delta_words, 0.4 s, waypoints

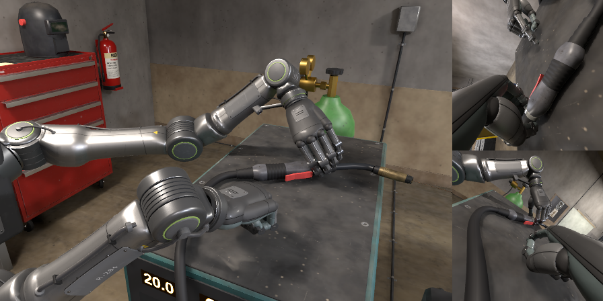R 48 393 506, 26 93 27, 64 -37 67, 0, tips 39 93 112, 34 131 144, 6 48 76, -12 45 69, -26 45 65. L 231 353 713, 51 86 -4, 7 0 100, 23, tips 19 -35 148, 24 -77 149, 4 -74 149, -15 -68 145, -32 -71 130. Camera 385, 0 40 92, 100 -1 0

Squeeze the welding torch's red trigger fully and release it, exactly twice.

R right 0t500500500i500501500m500500500r500500501l500500500 L right 9 down 9 away 28 ccw 5 tipleft 4 close 15t495469489i500523491m501513494r500499500l500500500
